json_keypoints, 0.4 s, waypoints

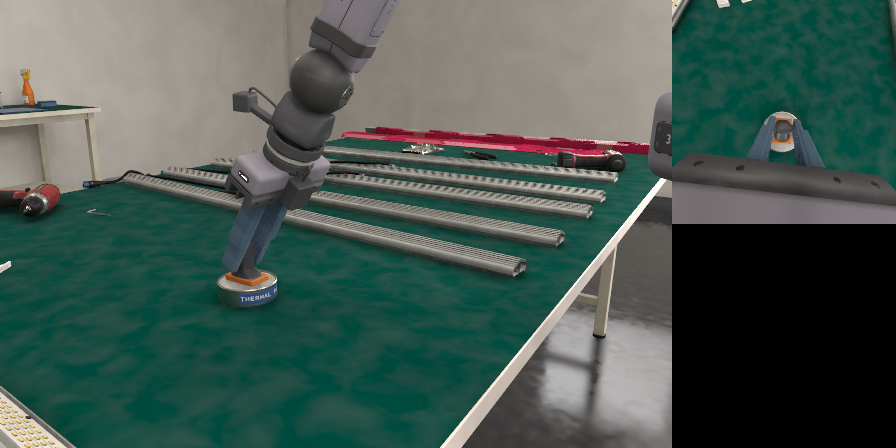R 531 -343 807, 35 -39 -85, -74 -67 0, 32. Camera 534 420 1065, -16 -95 -27, -99 17 -1
{"arm": {"points": [488.7, -297.0, 909.8, 549.8, -326.0, 807.3, 511.3, -360.6, 807.2]}}

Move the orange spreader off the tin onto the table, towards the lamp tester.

{"arm": {"points": [488.7, -297.0, 913.4, 544.5, -330.7, 811.0, 516.6, -355.9, 810.9]}}
